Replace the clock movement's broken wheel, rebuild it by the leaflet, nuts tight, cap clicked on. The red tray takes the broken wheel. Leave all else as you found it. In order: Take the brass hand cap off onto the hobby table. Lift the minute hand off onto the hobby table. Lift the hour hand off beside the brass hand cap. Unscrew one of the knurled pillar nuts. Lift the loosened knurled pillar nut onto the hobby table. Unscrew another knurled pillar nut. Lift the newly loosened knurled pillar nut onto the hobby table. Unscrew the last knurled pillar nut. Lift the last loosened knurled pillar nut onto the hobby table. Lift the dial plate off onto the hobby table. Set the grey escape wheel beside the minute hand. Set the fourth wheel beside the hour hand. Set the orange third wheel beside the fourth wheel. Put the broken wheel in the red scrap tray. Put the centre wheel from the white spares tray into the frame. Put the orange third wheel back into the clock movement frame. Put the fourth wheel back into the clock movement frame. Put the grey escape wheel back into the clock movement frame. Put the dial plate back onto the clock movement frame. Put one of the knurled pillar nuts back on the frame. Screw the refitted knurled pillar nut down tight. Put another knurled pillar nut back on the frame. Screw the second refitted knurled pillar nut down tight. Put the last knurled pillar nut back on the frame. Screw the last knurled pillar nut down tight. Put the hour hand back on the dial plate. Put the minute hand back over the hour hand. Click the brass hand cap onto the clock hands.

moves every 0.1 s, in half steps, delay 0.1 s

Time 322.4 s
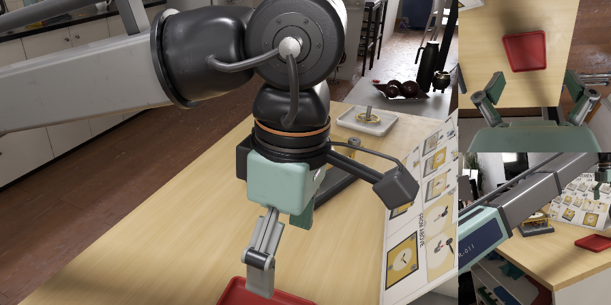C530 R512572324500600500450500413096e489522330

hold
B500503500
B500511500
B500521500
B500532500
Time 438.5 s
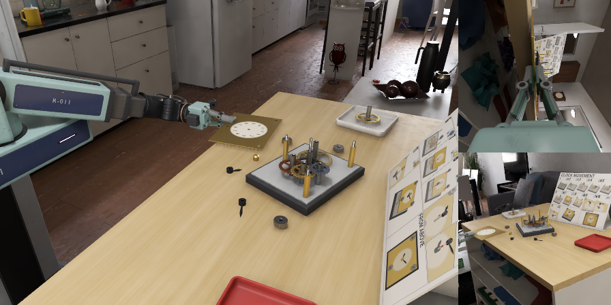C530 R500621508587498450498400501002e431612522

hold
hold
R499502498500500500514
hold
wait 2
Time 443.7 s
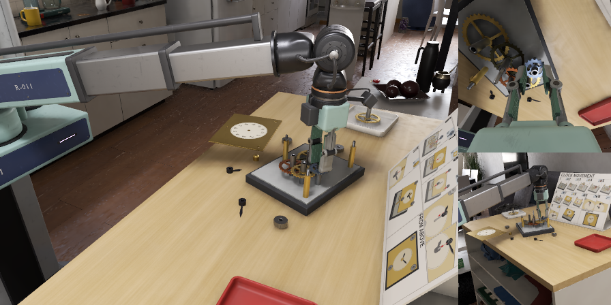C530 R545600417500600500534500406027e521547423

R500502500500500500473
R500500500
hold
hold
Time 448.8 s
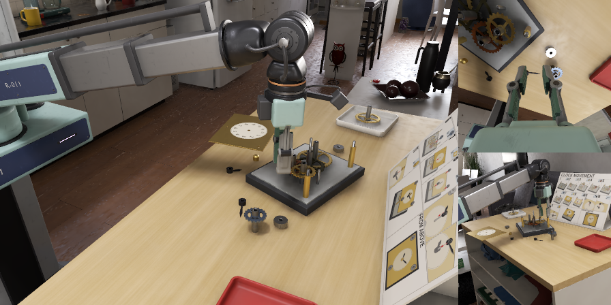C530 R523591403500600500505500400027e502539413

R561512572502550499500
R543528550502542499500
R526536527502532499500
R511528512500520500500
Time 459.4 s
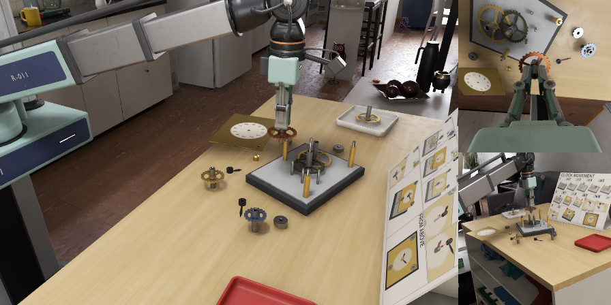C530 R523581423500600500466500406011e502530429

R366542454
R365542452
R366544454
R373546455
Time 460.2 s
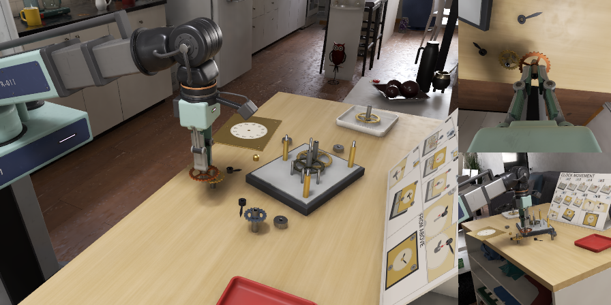C530 R486595410500600500466500406011e463544419

R486572494
R495558498
R500540500
R500522500
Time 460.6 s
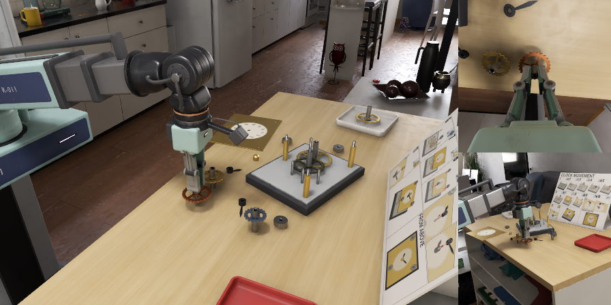C530 R482607409500600500466500406011e459553418

hold
hold
hold
R500502500500500500516
hold
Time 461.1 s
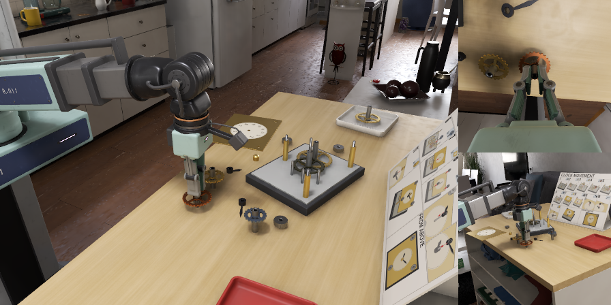C530 R482609409500600500466500406011e459556418

hold
hold
hold
hold
R500484500
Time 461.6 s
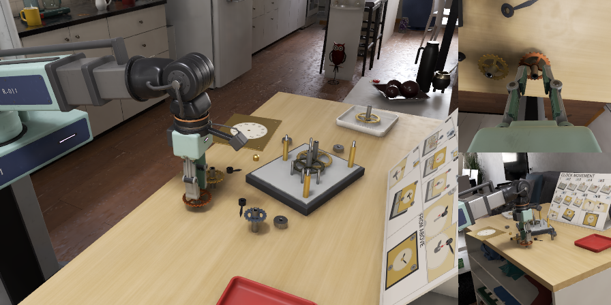C530 R482609409500600500466500406027e459556418

R501468502
R509450504
R521442509
R545446517
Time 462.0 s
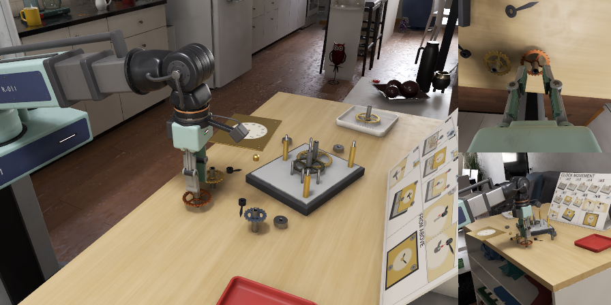C530 R482604409500600500466500406027e459553419

R571456526
R596464535
R613468541
R622468545
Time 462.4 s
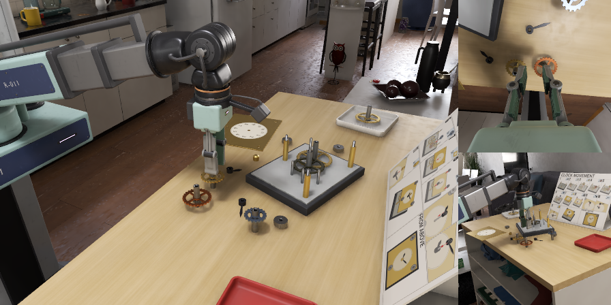C530 R494596413500600500466499406027e469546421

R626466548
R628466547
R628466547
R628470547
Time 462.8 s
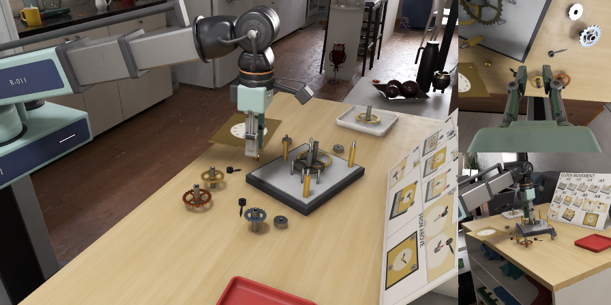C530 R514591420499600499466499406027e488541426

R626474548
R617482544
R603490540
R577502529
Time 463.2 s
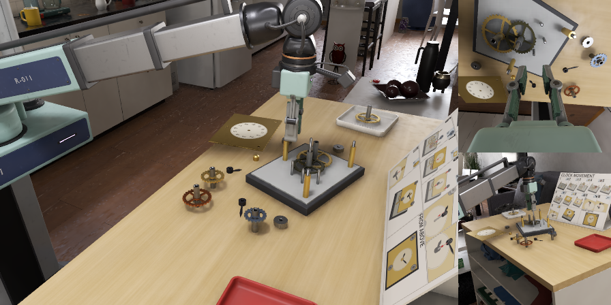C530 R531587427499600499466499406027e508536432

R549510519
R525510509
hold
hold
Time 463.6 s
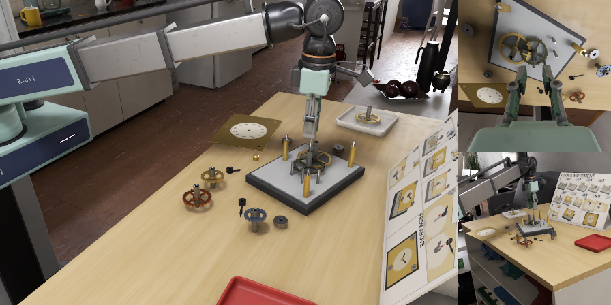C530 R542588431500600500466499406027e518537435

hold
hold
R500520500
R500538500
R502560499
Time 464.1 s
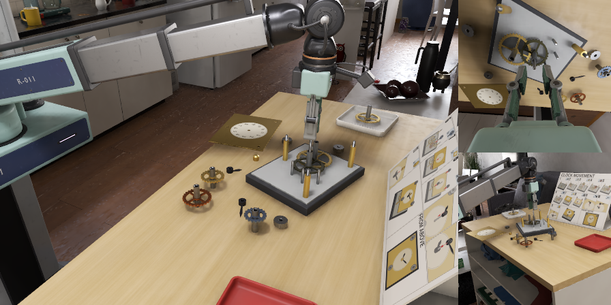C530 R542590431500600500466500406027e518537435

R502570499
R502562499
R500546500
R500526500
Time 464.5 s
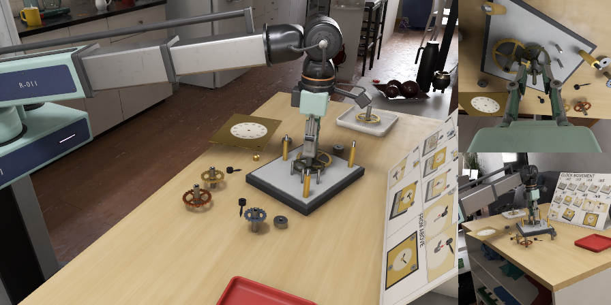C530 R542600430500600500466500406027e518546435

hold
hold
R500500500500500500473
hold
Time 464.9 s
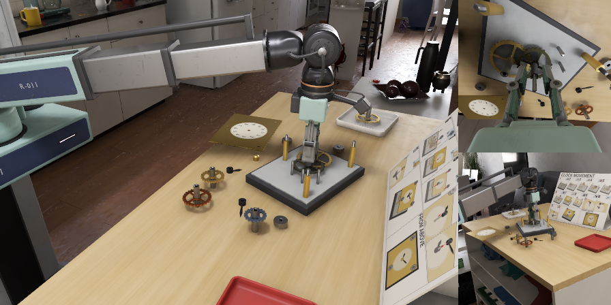C530 R542602430500600500466500406027e518549435

hold
hold
hold
hold
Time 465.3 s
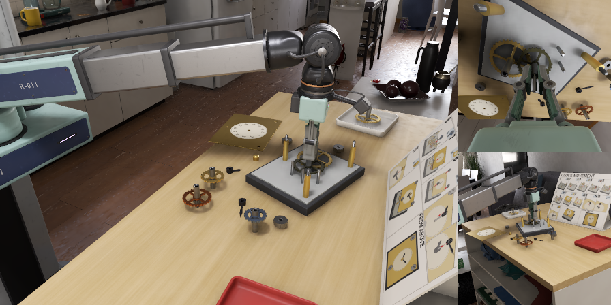C530 R542602430500600500466500406011e518549435

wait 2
R500484500
R500466500
R500440500
R500420500
R500408500
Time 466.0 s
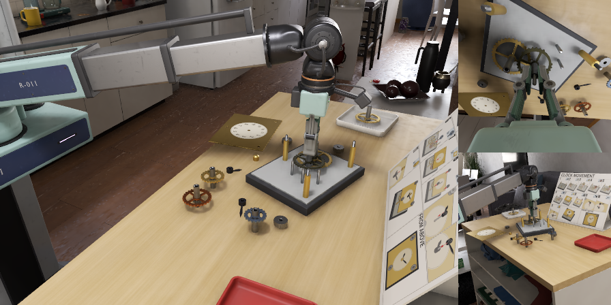C530 R542598430500600500466500406011e518545435

R500402500
R498408496
R496420488
R487446468
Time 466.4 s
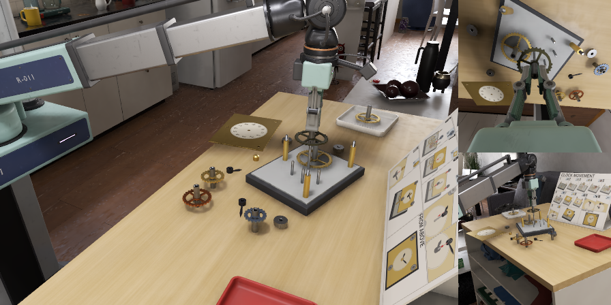C530 R542583430500600500466500406011e518532435

R480474442
R469498412
R461512389
R455520374
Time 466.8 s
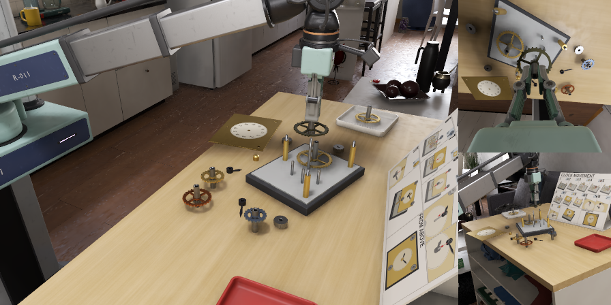C530 R540576425500600500466500406011e516526428

R454524368
R453526366
R453528366
R453530366
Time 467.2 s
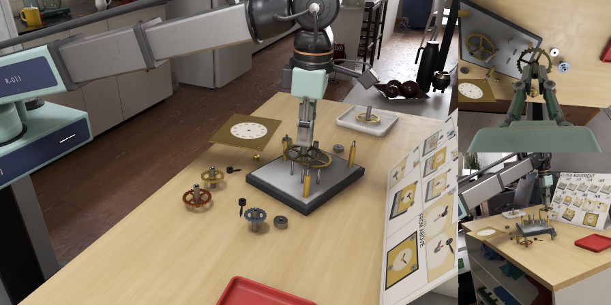C530 R532580402500600500466500406011e509530410

R454532368
R454534368
R452534369
R452534369
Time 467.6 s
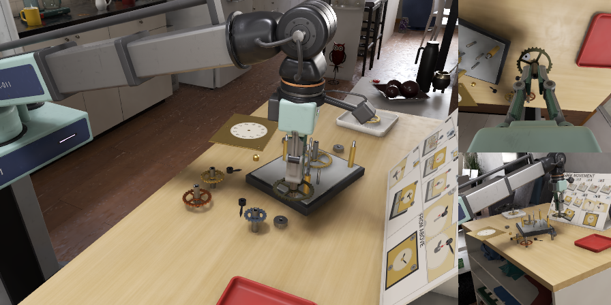C530 R525585381500600500466500406011e503534391

R454536368
R454536368
R454536368
R453534371
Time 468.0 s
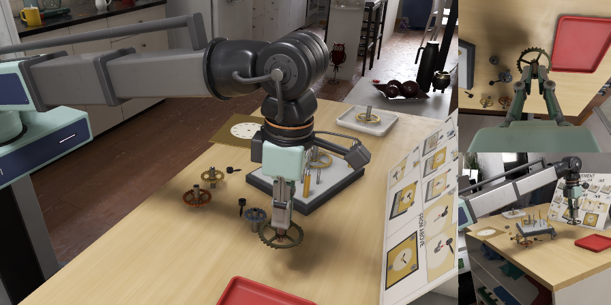C530 R517591360500600500466500406011e496539373

R456534376
R464528399
R474520426
R484510458
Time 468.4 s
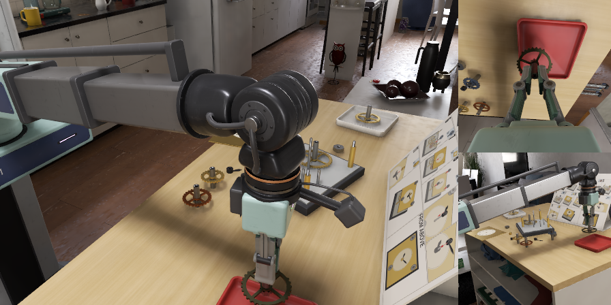C530 R511596342500600500466500406011e490544355

hold
hold
R499500498
hold
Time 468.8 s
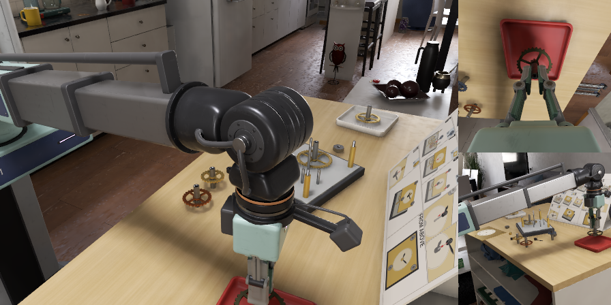C530 R508598335500600500466500406011e489545351

hold
R500514500
R500528500
R500542500
R500546500
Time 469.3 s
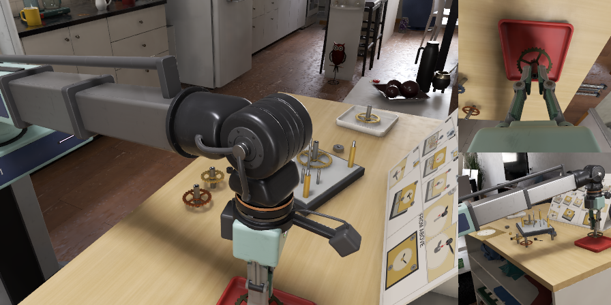C530 R508600335500600500466500406011e489547351

R500540500
R500530500
R500518500
hold
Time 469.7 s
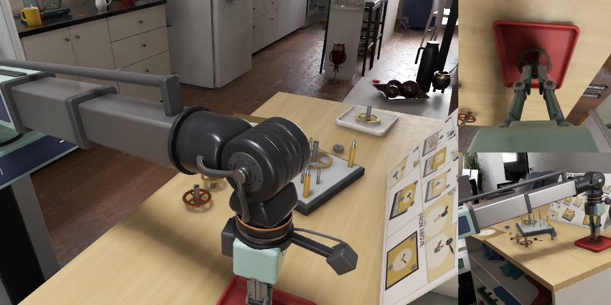C530 R508607335500600500466500406011e489552351

hold
hold
R500500500500500500516
hold
hold
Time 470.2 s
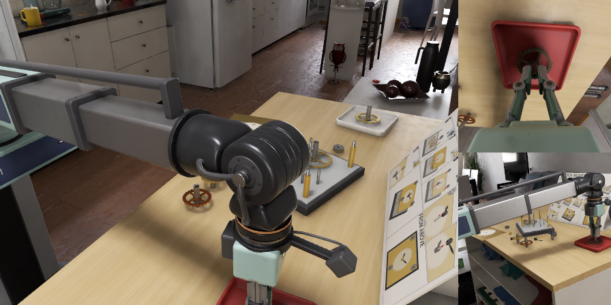C530 R508607335500600500466500406012e489553351

hold
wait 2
R500486500
R501468502
R507452512
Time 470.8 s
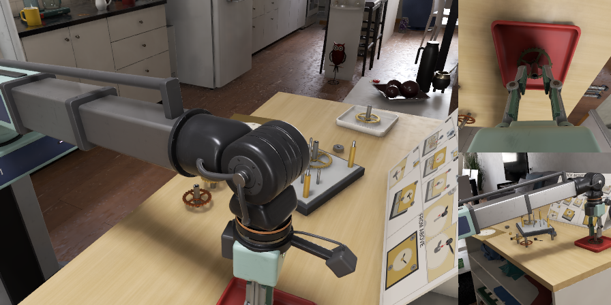C530 R508607335500600500466500406027e489553351

R514444526
R528454551
R540466574
R551478600
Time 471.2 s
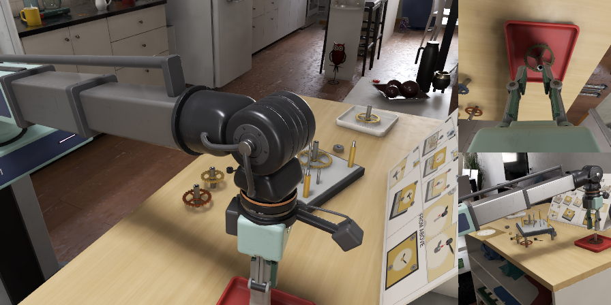C530 R509600337500600500466500406027e491546354

R562482614
R565482624
R567482628
R567482628
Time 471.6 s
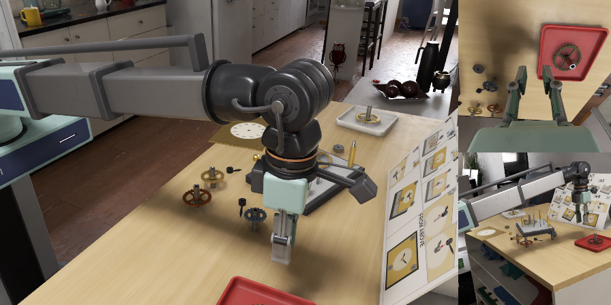C530 R519596355500600499466499406027e498543369

R567482628
R569484629
R569484629502500499500
R569486629
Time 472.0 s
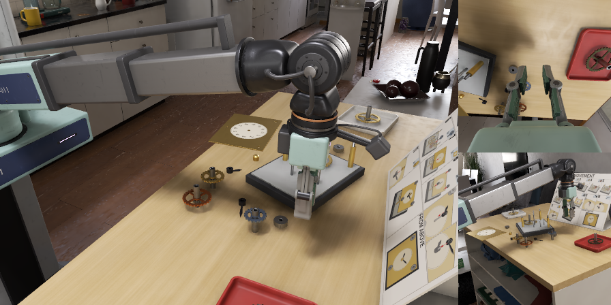C530 R530593375500600499466499406027e508541387

R567488629
R567492629
R567494629
R567496629
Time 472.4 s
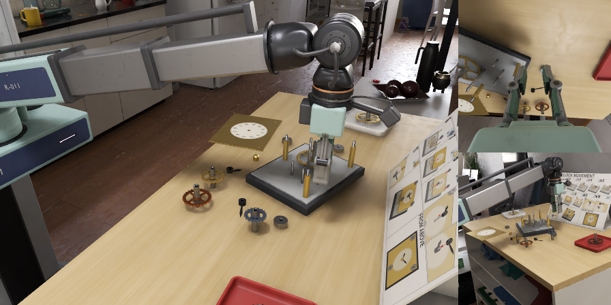C530 R541591396500600500466500406027e518539405

R569498629
R569500629
R569500629
R567500629
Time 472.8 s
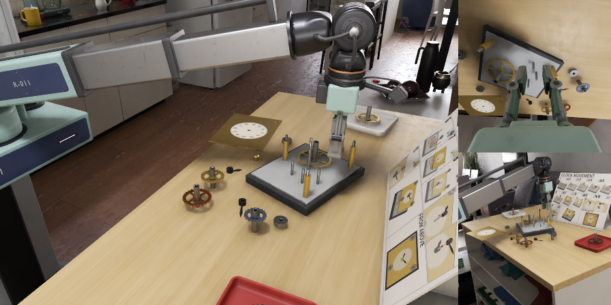C530 R552590417500600500466500406027e528538422

R568502631
R568504631
R567504629
R567506629
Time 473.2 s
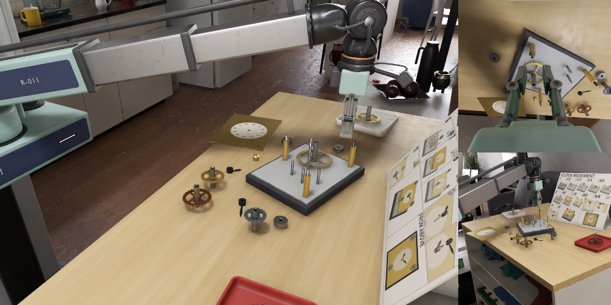C530 R562590435500600500466500406027e539538441

R567508629
R569512629
R569512629
R569512629
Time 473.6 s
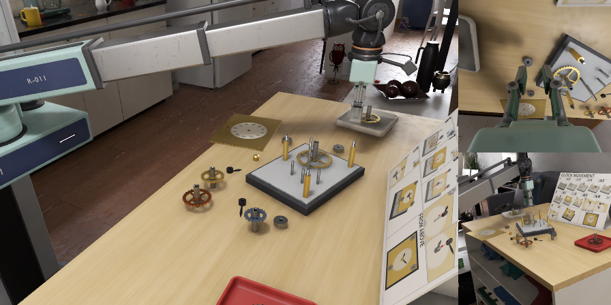C530 R575592458500600500466500406027e550539459

R567512629
R567512629
R567514629
R567514625
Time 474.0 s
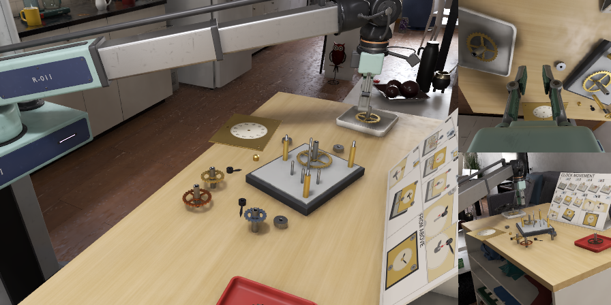C530 R586594479500600500466500406027e561541477

R563512621
R551510600
R537506573
R523504542
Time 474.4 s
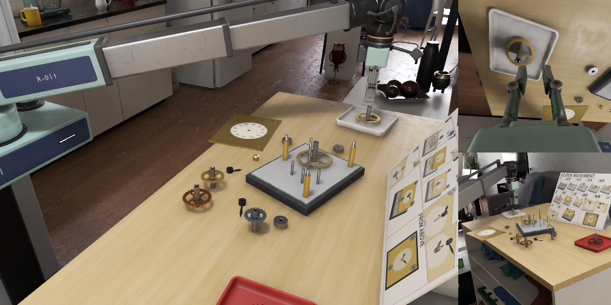C530 R596596498500600500466500406027e572542495

hold
R504500507
hold
hold
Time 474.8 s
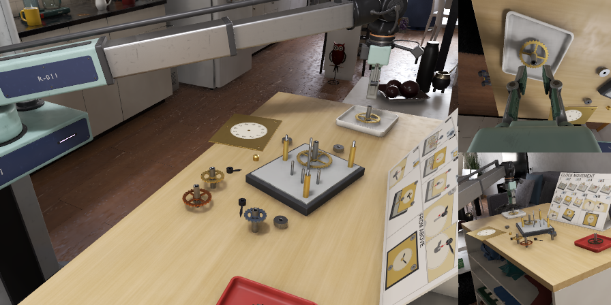C530 R599596503500600500466500406027e574543499

hold
R500514500
R502530499
R503548501
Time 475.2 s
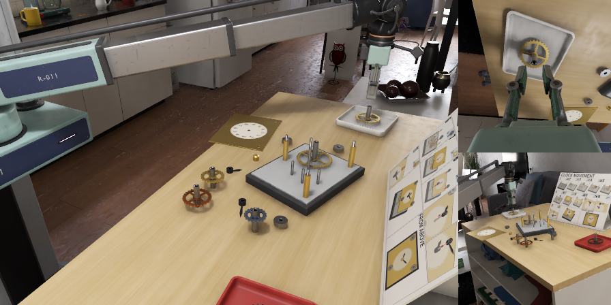C530 R599596503500600500466500406027e574543499

R503558501
R501552502
R500538500
R500520500
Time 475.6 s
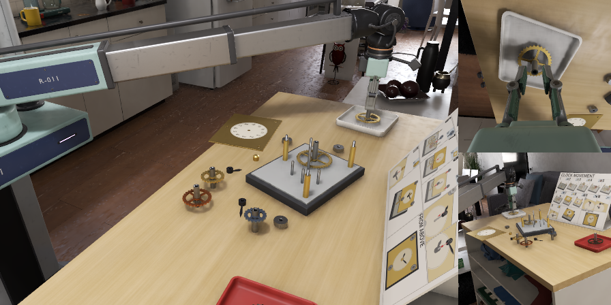C530 R599605503500600500466500406027e575550499

hold
hold
R500502500500500500473
hold
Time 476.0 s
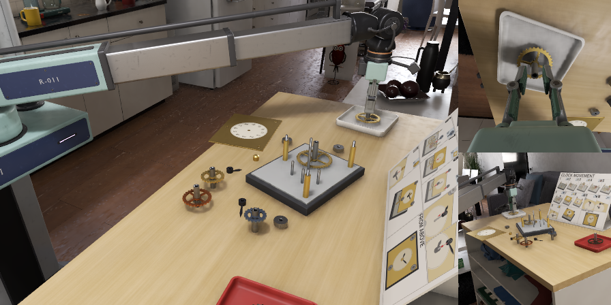C530 R599607503500600500466500406027e575553499

hold
hold
hold
hold
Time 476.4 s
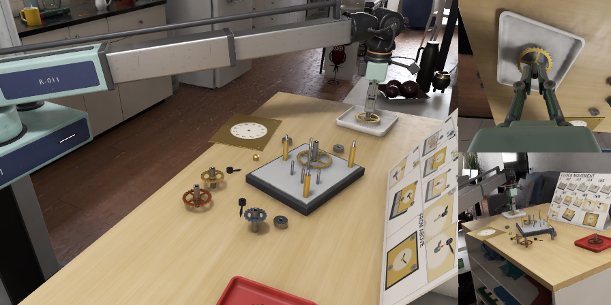C530 R599607503500600500466500406011e575553499

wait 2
R499484498
R497466495
R484448479
R469442460
R448446433
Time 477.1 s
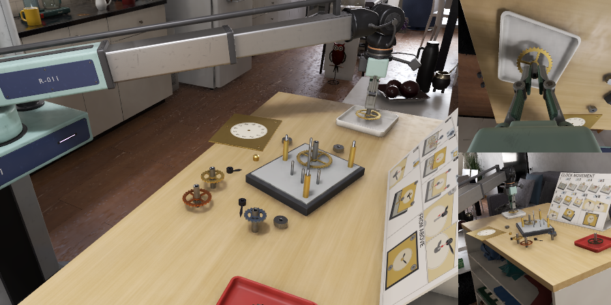C530 R599603502500600500466500406011e574549499

R429454411
R419458396
R413460390
R411460385
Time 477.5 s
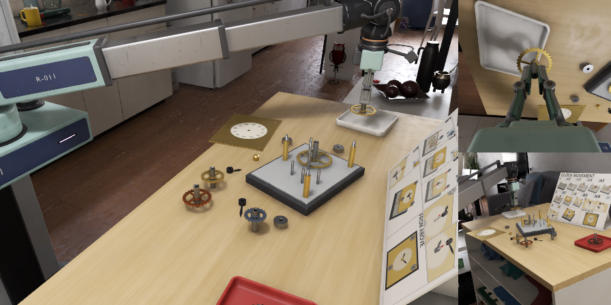C530 R589595490500600500466500406011e564542487

R411462385
R411460385
R409458386
R409460386
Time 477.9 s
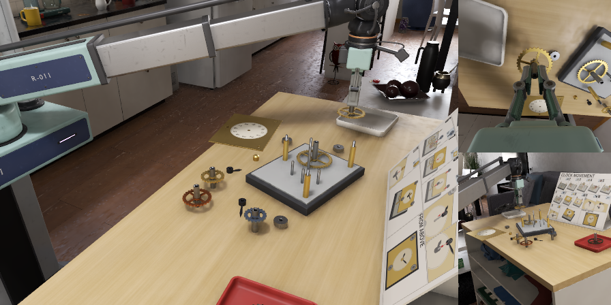C530 R575589472500600500466500406011e550537471

R410460383
R410460383
R411464385
R411472385
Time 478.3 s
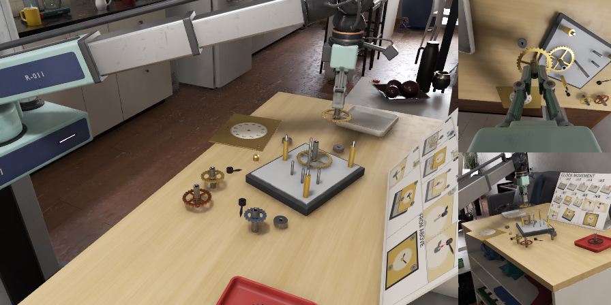C530 R560582453500600500466500406011e535531454

R413480390
R428490409
R445496432
R469498460
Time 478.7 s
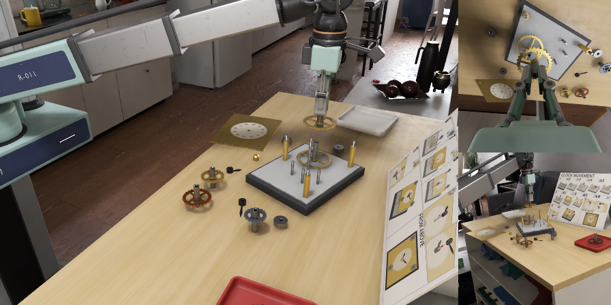C530 R547579437500600500466500406011e522528439

R485500481
hold
hold
hold
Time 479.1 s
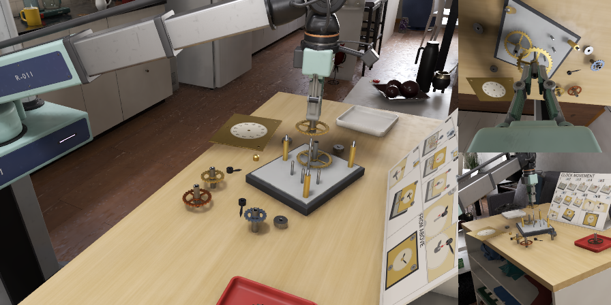C530 R542579431500600500466500406011e518528435

R499506498
R499514498
R499522498
R500528500
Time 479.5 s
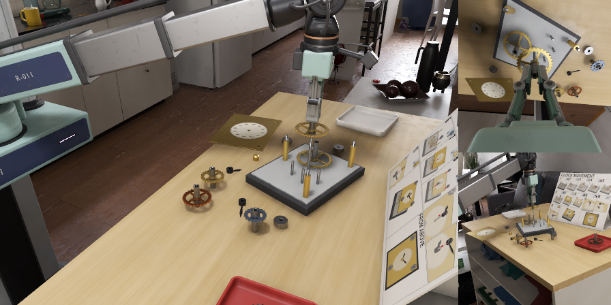C530 R542580430500600500466500406011e518529435

R500542500
R500556500
R500570500
R500574500
